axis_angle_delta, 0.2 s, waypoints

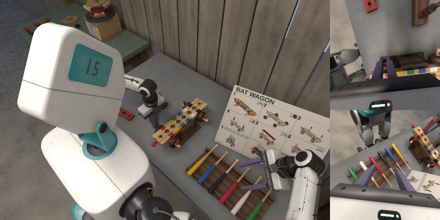R 414 -319 151, -23 53 -82, 70 68 24, 73. L 381 159 93, 0 0 -100, 100 -1 0, 12. Base. Camera 2 -402 987, 41 50 -76, 71 -70 -9

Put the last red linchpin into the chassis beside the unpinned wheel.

left gripper: 2.6
base: 0.0 0.0 0.0
